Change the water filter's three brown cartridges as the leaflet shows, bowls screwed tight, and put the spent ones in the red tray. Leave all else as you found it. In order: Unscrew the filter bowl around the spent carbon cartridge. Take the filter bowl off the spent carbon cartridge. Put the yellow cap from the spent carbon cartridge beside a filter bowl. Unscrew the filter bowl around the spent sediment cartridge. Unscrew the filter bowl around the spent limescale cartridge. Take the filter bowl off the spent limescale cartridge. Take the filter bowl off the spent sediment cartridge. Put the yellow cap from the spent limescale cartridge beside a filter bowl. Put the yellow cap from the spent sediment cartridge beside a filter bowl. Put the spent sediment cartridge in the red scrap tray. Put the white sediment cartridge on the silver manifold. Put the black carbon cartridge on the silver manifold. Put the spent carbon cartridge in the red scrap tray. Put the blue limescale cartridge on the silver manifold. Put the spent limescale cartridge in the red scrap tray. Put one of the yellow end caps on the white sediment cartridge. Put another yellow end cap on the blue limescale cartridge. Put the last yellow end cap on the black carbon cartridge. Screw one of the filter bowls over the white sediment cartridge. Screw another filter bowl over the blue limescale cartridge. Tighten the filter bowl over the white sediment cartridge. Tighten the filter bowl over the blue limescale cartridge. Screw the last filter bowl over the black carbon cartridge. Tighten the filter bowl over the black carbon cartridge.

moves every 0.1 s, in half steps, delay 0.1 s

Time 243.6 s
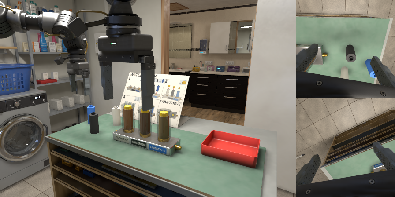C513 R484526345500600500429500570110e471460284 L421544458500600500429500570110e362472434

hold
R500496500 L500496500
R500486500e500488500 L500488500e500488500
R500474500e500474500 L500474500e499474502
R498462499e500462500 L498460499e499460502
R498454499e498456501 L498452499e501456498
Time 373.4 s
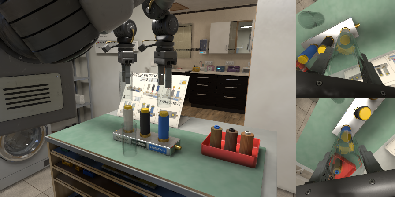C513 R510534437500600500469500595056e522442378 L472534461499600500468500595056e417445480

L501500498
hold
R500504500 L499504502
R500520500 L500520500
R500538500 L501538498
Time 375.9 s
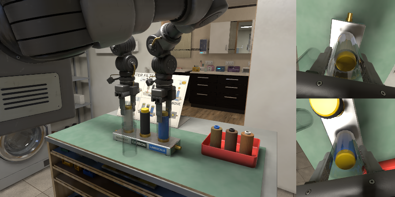C513 R510568436501600500573500568056e530472385 L472568460500600500573500568056e426462481

R499504502501616502500 L499504502500618500500
R499504502501616502500e508518494 L499504502500616500500e499504502
R499504502501618502500e503502497 L499504502500616500500
R499504502502618501500 L499504502500616500500e499506502
R499504502502616501500e502506499 L499504502500616500500
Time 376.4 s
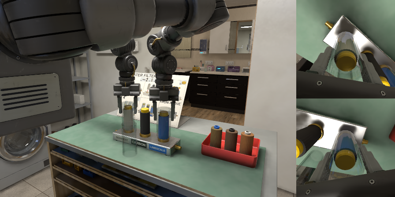C513 R510568436500600499596500471056e532475385 L472568460500600500596500471056e426461480

R499504502502616501500e503504497 L501504502500616500500e499500502
R499504502502616501500e501496498 L501504502500616500500e499508504
R501504502502616501500 L501504502500614500500
R501504502502616501500e503504497 L501504502500616500500e499504502
R501504502502616501500e503498497 L502504501500616500500
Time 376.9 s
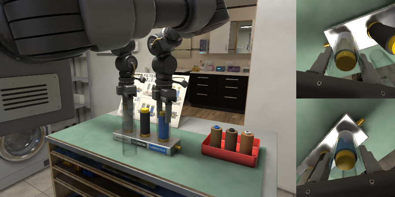C513 R510568436500600499523499403056e532476385 L472568460500600500523500403056e426462480

R501504502502616501500e501496498 L502504501500616500500e502502501
R502504501502614501500e503500497 L502504501500614500500
R502504501502618499500 L502504501500616500500e499508504
R502504501501618498500e502506499 L502504501500616500500
R502504501500616500500e500500500 L500504500500616500500e500502500
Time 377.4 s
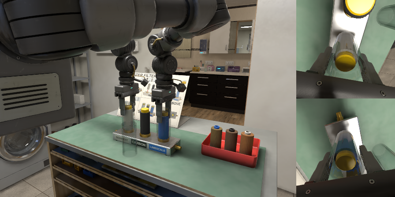C513 R510568436499600500427500431056e532476384 L472568461500600500428500431056e427461480

R500504500500614500500e498496501 L501504498500616500500e499508504
R500504500500616500500 L501504498500616500500
R500504500500616500500e500498500 L501504498500614500500
R500504500500610500500 L501504498500608500500
R500504500500572500500 L501504498500572500500
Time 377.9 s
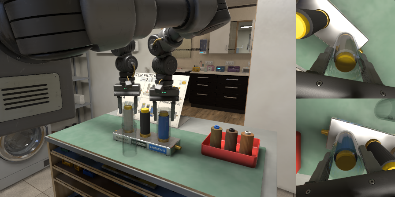C513 R510568436500600500404500526056e532476384 L472568461500600500403500526056e427459479

hold
hold
hold
R500504500500500500512 L499504498500500500512
R500504500500490500500 L499504498500492500500
R500504500500452500500e495486503 L499504498500452500500
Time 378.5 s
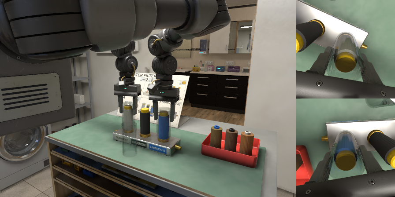C513 R510569436500600500407500537067e532477384 L472568460500600500407500537061e428459479

R500500500500410500500 L500500500500410500500
R498498499501390498500 L499498502500388500500
R498498499501386498500e491474504 L498500499500386500500
R498498499500386500500 L500500500500386500500
R502498501500384500500 L500500500500384500500
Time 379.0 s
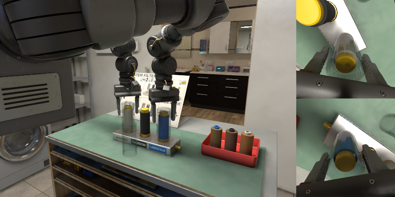C513 R510569436500600500411500455068e530471385 L472569460500600500411500455068e426465482

R500500500500384500500e486472506 L500500500500386500500e495518509
R500500500500386500500 L500500500500386500500
R498500499500386500500 L500500500502386501500
R500500500500384500500 L498500499500384500500
R501500498500386500500e493488502 L500500500500386500500
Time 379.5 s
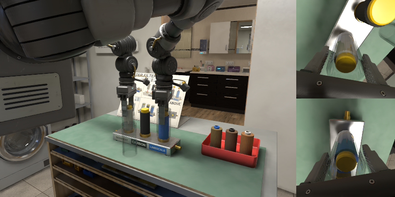C513 R510569436500600500494500400068e527465387 L472569460500600500494500400068e424471485

R500498500500386500500e502502499 L500500500500384500500
R500500500500386500500 L500500500502386501500
R500500500500384500500e500500500 L501500498500384500500
R500500500502384501500e501500498 L501500498500384500500e502504501
R500500500502386501500e503502497 L500500500500386500500e501494498
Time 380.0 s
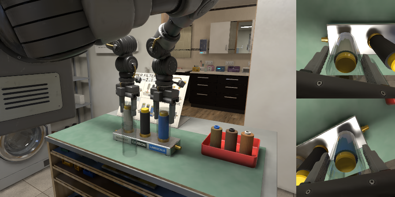C513 R510569436500600499583500444068e526464387 L472569460500600500583500445068e423475487

R501500498501384498500e498498501 L500500500500386500500
R501500498501386498500e499500502 L498500499500386500500e498498499
R500500500500386500500e502502501 L500500500500384500500e501496498
R500500500500384500500e500500500 L500500500500384500500e502500499
R500500500500384500500e500500500 L500500500500386500500e501498498
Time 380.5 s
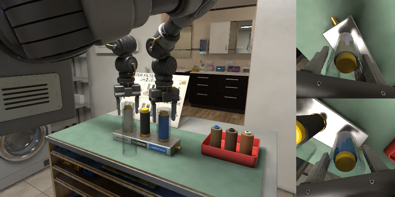C513 R510569436500600500590500543068e526464387 L472569460500600500590500544068e423475487

R498500499500384500500e498498501 L500500500500384500500
R498500499500386500500e502504501 L498500499500386500500e501498498
R500498500500386500500 L498500499500384500500e500498500
R500500500500386500500 L500498500500386500500
R500500500500392500478 L500500500500394500479e496514505
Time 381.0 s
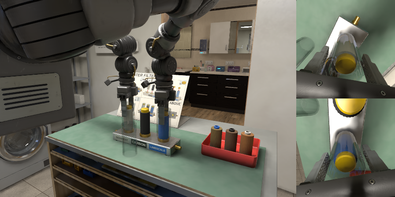C513 R510569436500600500508500600068e525462388 L472569460500600500507500600068e423476487

R500500500500432500500 L500500500498432499500
R500498500500482500500 L498500499500482500500
R500500500500544500500 L500500500500544500500
R500500500500590500500 L500500500500590500500
R500500500500612500500 L500500500500612500500e504476493
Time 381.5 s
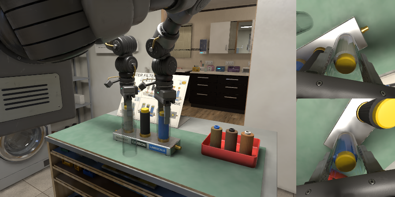C513 R510569436500600500489500599056e525463387 L472569460500600500489500599056e423476487

R500500500500616500500 L500500500500616500500
R500500500500614500500 L500500500500614500500
R500500500500616500500 L500500500500616500500e507476489
R500500500500616500500 L500500500500616500500
R500500500500614500500 L500500500500614500500
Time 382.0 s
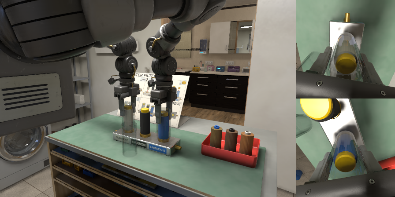C513 R510569436500600500580500559056e530470386 L472569460500600500581500559056e424469485

R500500500500614500500 L500500500500614500500
R500500500500614500500 L500500500500614500500e508474486
R500500500500616500500 L500500500500616500500
R500500500500616500500e505512497 L500500500500614500500
R500500500502616501500e503502497 L500500500500616500500
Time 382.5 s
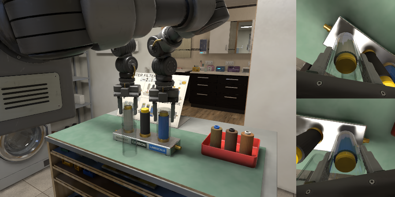C513 R510569436500600499592500461056e532476385 L472569460500600500592500461056e426464482

R500500500502614501500e503502497 L498500499500616500500e504492493
R500500500502614501500e500502500 L498500499500614500500
R500500500502616501500e502500499 L498500499500616500500e500502500
R500500500502616501500e501496498 L498500499500614500500e499504502
R500500500502614501500 L498500499500614500500
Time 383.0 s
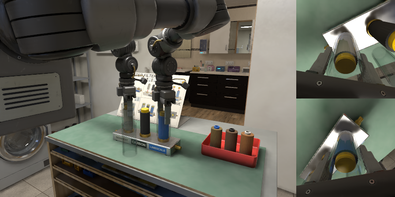C513 R510569436500600499512500401056e532476385 L472569460500600500512500401056e427462481

R500500500502614501500e502500499 L498500499500614500500e500502500
R500500500502616501500 L500500500500616500500
R500500500502614501500e500494500 L500500500500614500500e499506502
R500500500500616500500 L500500500500616500500
R500500500500614500500e500498500 L499500502500614500500e496506505
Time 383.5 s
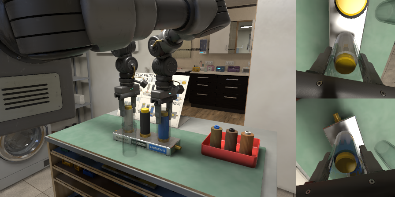C513 R510569436500600500420500440056e532477384 L472569460500600500421500439056e427462480

R500500500500614500500e500498500 L499500502500614500500
R500500500500616500500e500502500 L499500502500616500500
R500500500500608500500e500500500 L500500500500608500500
R500500500500568500500 L500500500500570500500
R500500500500526500500
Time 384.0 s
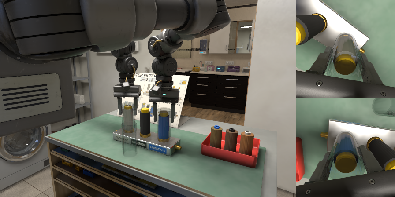C513 R510569436500600500406500533056e532477384 L472569460500600500405500533056e428460478

hold
hold
R500500500500500500511 L500500500500498500512
R500500500500490500500 L499500502500490500500
R500500500501452498500 L499500502500452500500
R500500500501410498500e490476506 L500500500500410500500
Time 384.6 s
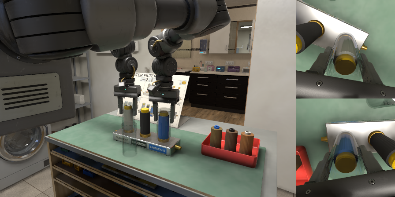C513 R510569436500600500405500531056e532476385 L472569461500600500405500531065e427460479

R500500500500390500500 L500500500500390500500
R500500500501384498500 L500500500500386500500
R500500500501384498500e488472505 L500500500500386500500
R500498500500386500500 L499500498500386500500
R500498500500386500500 L498500499500384500500
